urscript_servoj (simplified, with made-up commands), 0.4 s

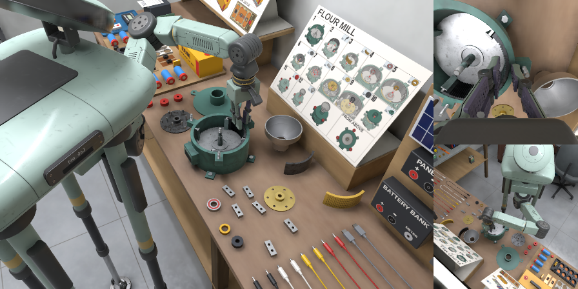R joints -30 109 69 122 63 97 22, 518 -218 913, 0 0 -100, 87 -50 0, 18. Torso joints 552. Base. Camera -224 -598 1651, 59 38 -71, 53 -85 0
servoj([-0.5214, 1.9036, 1.1977, 2.1340, 1.0909, 1.6851, 0.3892])
rq_move(217)
set_torso([0.552])
set_base([0.000, 0.000, 0.0000])

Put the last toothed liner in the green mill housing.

servoj([-0.4672, 1.9368, 1.1548, 2.0551, 1.0504, 1.7352, 0.4548])
rq_move(205)
